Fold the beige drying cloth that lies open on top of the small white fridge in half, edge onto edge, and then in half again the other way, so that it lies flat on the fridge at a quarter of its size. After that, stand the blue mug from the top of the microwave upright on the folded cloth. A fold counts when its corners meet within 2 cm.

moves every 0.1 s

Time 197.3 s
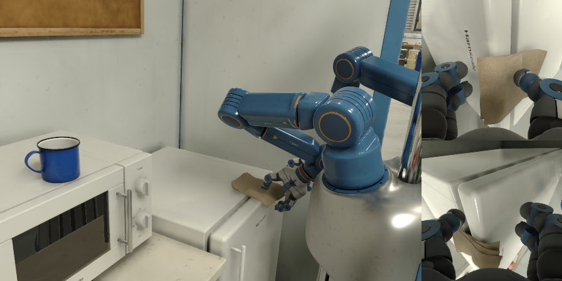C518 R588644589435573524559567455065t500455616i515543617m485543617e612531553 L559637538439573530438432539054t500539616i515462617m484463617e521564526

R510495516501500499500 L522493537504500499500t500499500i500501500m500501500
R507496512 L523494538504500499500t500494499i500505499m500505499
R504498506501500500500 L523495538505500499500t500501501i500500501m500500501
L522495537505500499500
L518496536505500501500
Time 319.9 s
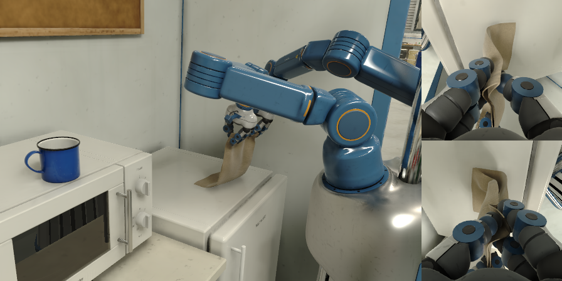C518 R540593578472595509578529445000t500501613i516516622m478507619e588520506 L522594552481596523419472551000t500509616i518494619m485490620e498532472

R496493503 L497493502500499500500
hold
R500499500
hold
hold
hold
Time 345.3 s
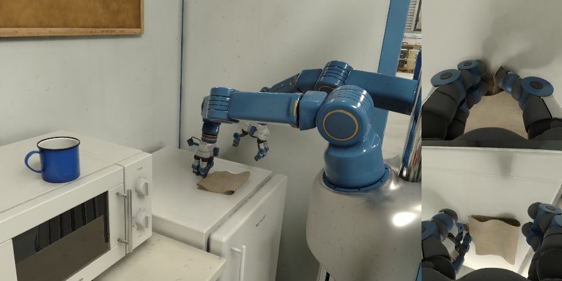C518 R541621602470595507582529451084t500446616i516553617m485552618e593542535 L498639585488599494548511587010t500517615i516485618m485483618e511560516

L499504498492500505500t500496500i500508499m500507502
L500504498495499504500t500497501i500508497m500508500
Lt500496501m500507498
L499504498499500500500t500497501
Lt500496501
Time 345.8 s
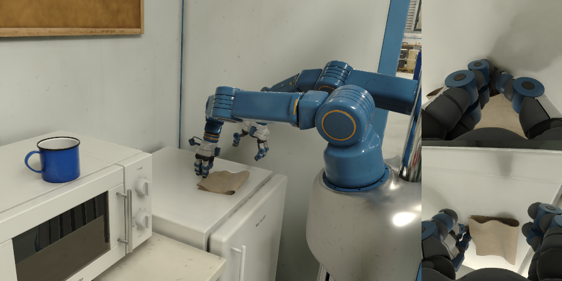C518 R541621602470595507582529451084t500446616i516553617m485552618e593542535 L498639585483598486546521586000t500509616i516493619m484490621e515560520

L499504498t500502500m500501499
hold
Lt500499499i500498501
Lt500491496i500504498m501507497
L500502498t500484491i500511494m501513493
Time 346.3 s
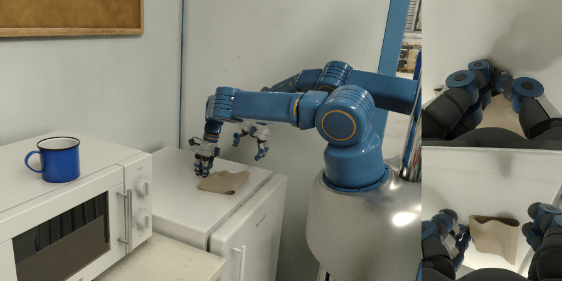C518 R541621602470595507582529451084t500446616i516553617m485552618e593542535 L498639585483598486547521586000t500508615i516493619m484491620e515561520

L501498498499500499500t500481486i500516490m501518489
L503492498499500497500i499514491
L506489497499500496500t500483487i498513491m502519488
L508489496499500496500t500486489m504517489
L510493495499500496500t500487490i497511492m506516489
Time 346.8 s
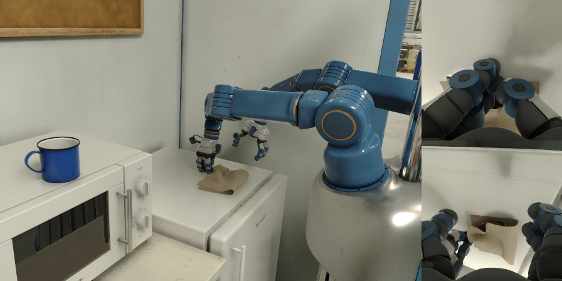C518 R541621602470595507582529451084t500446616i516553617m485552618e593542535 L501635583488598484548520586000t500498610i518501615m478499616e513559519

L512496494500500497500t500489492
L514498494499500497500m506509494
L514498494499500497500
L514498494499500497500t500491492
L512498494499500497500
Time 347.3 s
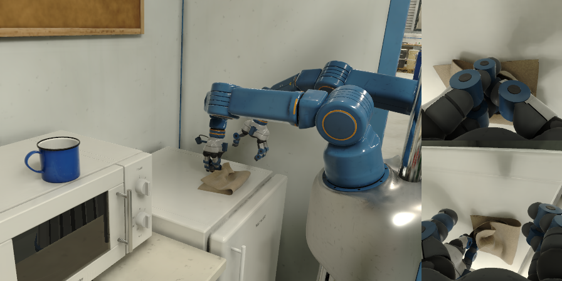C518 R541621602470595507582529451084t500446616i516553617m485552618e593542535 L507634581493598483549518585000t500495610i519501615m479506612e511557516

hold
L502499498
hold
hold
hold
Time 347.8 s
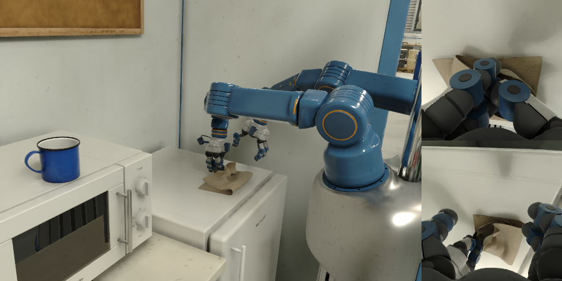C518 R541621602471595507582529451084t500446616i516553617m485552618e593542535 L510634580495598482549517585000t500495610i519501615m479506612e511557515

L500500500
hold
hold
hold
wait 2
L496498495
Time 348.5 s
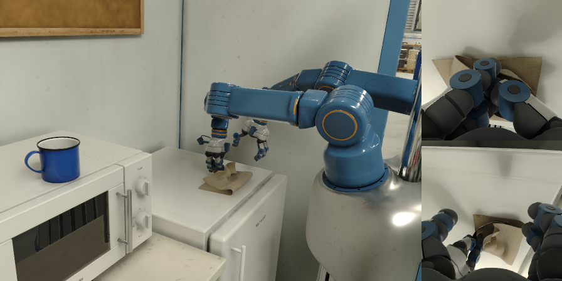C518 R541621602471595507582529451084t500446616i516553617m485552618e593542535 L509634580496598482549518585000t500495610i519501615m479506612e511557516

L492497491
L490497489e492500489
L490498488
L491500488
L491501488
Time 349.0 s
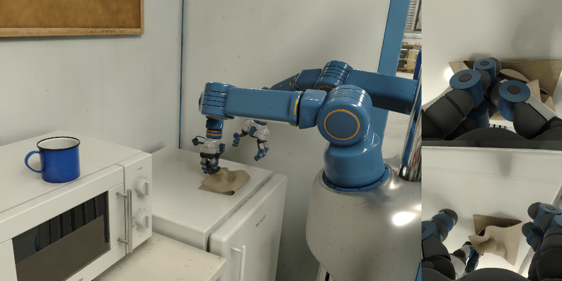C518 R541621602471595507582529451084t500446616i516553617m485552618e593542535 L504633573496598483549517585000t500495610i519501615m479506612e507556510

L492502488
L493502489
L496501493
hold
hold
hold
